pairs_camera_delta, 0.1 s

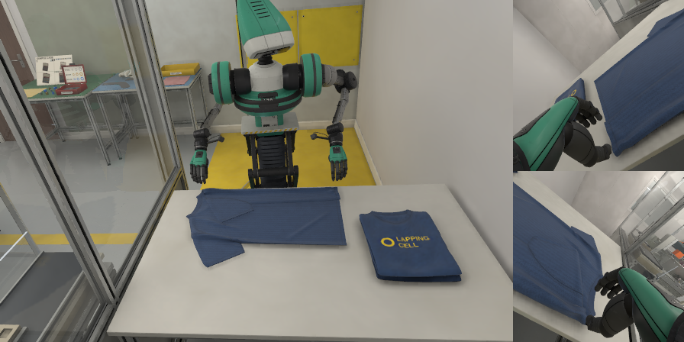R -251 37 1654, 8 93 37, -11 38 -92, 45, tips 15 17 124, 21 77 125, 4 77 125, -13 78 122, -28 80 110. L 360 22 1587, 8 93 36, 10 -36 93, 46, tips 15 -17 124, 21 -77 125, 4 -77 125, -12 -78 122, -28 -80 109. Base. Camera 977, -8 -84 -53

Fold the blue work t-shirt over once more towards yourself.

R: position x=-3 y=-8 z=-13 rotation rx=+0.5 ry=+0.1 rz=-0.3 grip=+4 thumb thumb_x=+1 thumb_y=-2 thumb_z=+0 index index_x=+0 index_y=+2 index_z=+0 middle middle_x=+0 middle_y=+1 middle_z=+0 ring ring_x=+0 ring_y=+2 ring_z=+0 little little_x=+0 little_y=+2 little_z=+0 | L: position x=-2 y=-10 z=-11 rotation rx=+1.8 ry=+0.0 rz=-0.3 grip=+4 thumb thumb_x=+0 thumb_y=+2 thumb_z=+0 index index_x=+0 index_y=-2 index_z=+0 middle middle_x=+0 middle_y=-2 middle_z=+0 ring ring_x=+0 ring_y=-2 ring_z=+0 little little_x=+0 little_y=-2 little_z=+0 | base forward=+0 left=+0 turn_left=+0.0
